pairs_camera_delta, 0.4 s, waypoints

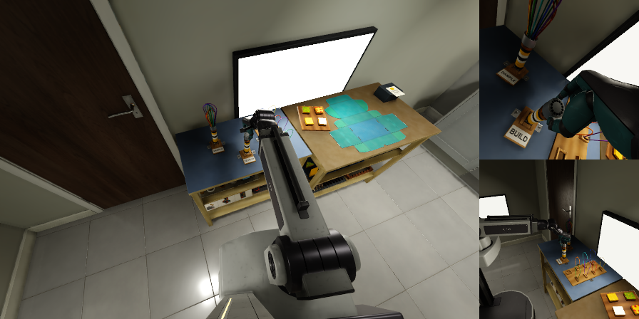R 41 -131 936, 0 56 83, -36 -77 52, 16, tips 14 19 122, 17 68 123, 7 32 70, -8 29 64, -17 31 56. Base. Camera 892, 0 -55 -84

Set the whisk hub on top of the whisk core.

position x=+0 y=+2 z=-1 rotation rx=-4.0 ry=-19.8 rz=-37.0 grip=+3 thumb thumb_x=+0 thumb_y=-3 thumb_z=+0 index index_x=+0 index_y=+1 index_z=+0 middle middle_x=+0 middle_y=+0 middle_z=+0 ring ring_x=+0 ring_y=+1 ring_z=+0 little little_x=+0 little_y=+0 little_z=+1 | base forward=+0 left=+0 turn_left=+0.0
